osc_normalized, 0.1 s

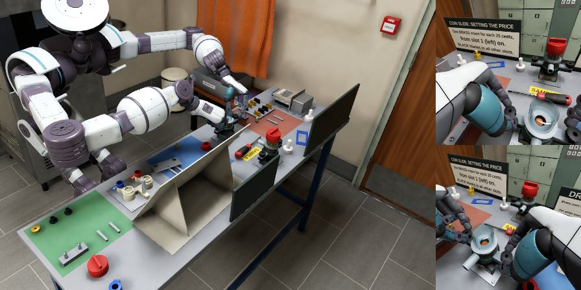R 745 124 96, -2 48 -88, 100 5 0, 9, tips 23 37 153, 24 77 155, 9 56 79. L 768 253 98, 19 -43 -88, -91 -41 0, 9, tips 23 -37 153, 23 -78 155, 9 -56 78. Base. Camera 1272 -977 915, -34 72 -60, 88 47 6

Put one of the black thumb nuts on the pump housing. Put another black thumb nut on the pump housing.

[-0.003, 0.000, 0.002, -0.009, -0.010, -0.155, 1.00, 0.000, 0.007, -0.007, 0.005, -0.010, -0.006, 0.000, 0.000, 0.000, 0.005, 0.000, 0.003, 0.001, -0.001, -0.138, 1.00, 0.000, 0.000, 0.000, 0.000, 0.000, 0.000, -0.006, 0.003, 0.003, 0.000, 0.000, 0.000]
